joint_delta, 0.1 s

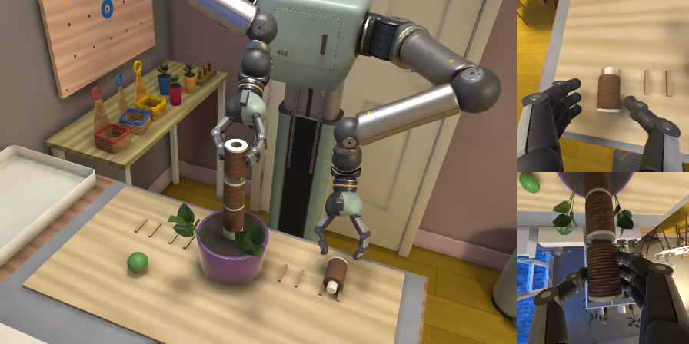R joints 120 16 -109 119 -69 -33 93, 600 0 343, 79 14 -59, -17 99 1, 41, tips 0 -29 144, 23 26 146, 0 30 146, -23 28 146. L joints 97 42 -124 122 -67 -48 -104, 533 263 98, 57 21 -79, 3 -97 -23, 65, tips 0 42 144, 23 -40 146, 0 -41 146, -23 -40 146. Torso joints 788. Base. Camera 1365 311 901, -77 -26 -59, -36 93 6

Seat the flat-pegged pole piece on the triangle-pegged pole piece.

R494500496501503492500485t500523492i500489497m500484496r500487497 L500500500500500500500501t500500500i500500500m500499500r500500500 B500500500
